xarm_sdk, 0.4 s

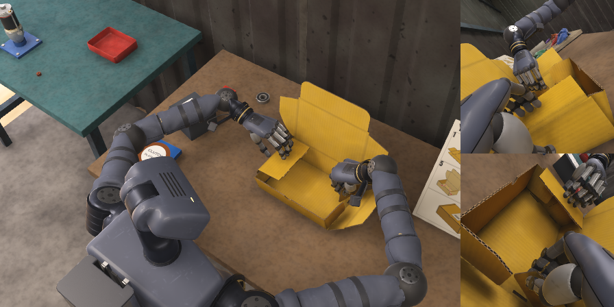R 593 -117 55, 15 1 -99, -3 100 1, 0, tips 18 41 123, 21 53 125, 2 49 124, -11 46 119, -27 47 109. L 575 110 80, 0 -53 -85, -1 85 -53, 58, tips 15 -10 124, 21 -83 126, 4 -84 125, -13 -83 122, -28 -85 109. Base. Camera -245 -552 1370, 44 46 -77, 64 -77 -9
right.set_servo_cartesian([593.4, -116.7, 54.7, 179.7, 8.7, -178.1])
right.set_gripper_position(0)
right.move_thumb(17.7, 40.7, 123.0)
right.move_index(20.5, 53.4, 125.2)
right.move_middle(2.4, 48.6, 124.3)
right.move_ring(-11.4, 46.0, 119.5)
right.move_little(-26.5, 47.2, 108.7)
left.set_servo_cartesian([574.9, 109.8, 79.5, -147.7, -0.1, -179.4])
left.set_gripper_position(512)
left.move_thumb(15.1, -10.5, 124.4)
left.move_index(21.1, -82.6, 125.5)
left.move_middle(4.0, -83.9, 125.2)
left.move_ring(-12.5, -83.2, 121.7)
left.move_little(-27.8, -85.1, 109.0)
base.move(0.0, 0.0, 0.0)

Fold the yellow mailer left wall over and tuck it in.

right.set_servo_cartesian([593.5, -113.0, 46.5, 179.7, 8.7, -175.6])
right.move_thumb(16.8, 75.8, 103.0)
right.move_index(19.1, 29.5, 112.3)
right.move_middle(5.2, 38.5, 118.2)
right.move_ring(-11.3, 45.8, 119.3)
right.move_little(-26.7, 47.2, 107.8)
left.set_servo_cartesian([575.3, 110.6, 78.3, -147.8, -0.2, -179.3])
left.set_gripper_position(496)
left.move_thumb(14.9, -10.8, 124.4)
left.move_index(21.1, -82.3, 124.8)
left.move_middle(4.0, -80.9, 125.2)
left.move_ring(-12.5, -83.4, 121.7)
left.move_little(-27.8, -85.2, 109.0)
